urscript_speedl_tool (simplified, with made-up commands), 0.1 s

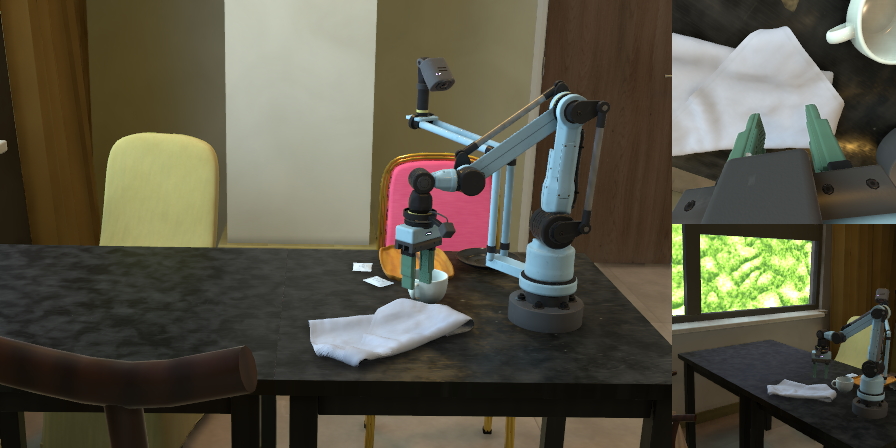R 184 616 1756, 0 100 0, 72 0 70, 45. Camera 717, 1 27 96, 100 -2 0

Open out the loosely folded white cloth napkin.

speedl(in_tool([0.164, -0.001, 0.057, 0.05, 0.00, 1.11]), a=5)
rq_move(133)
